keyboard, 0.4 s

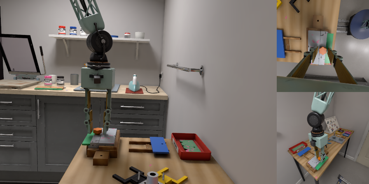R -152 284 864, 0 100 0, -100 0 3, 48. Base. Camera 368, 1 15 99, 100 -4 0

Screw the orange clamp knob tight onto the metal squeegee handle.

> q35
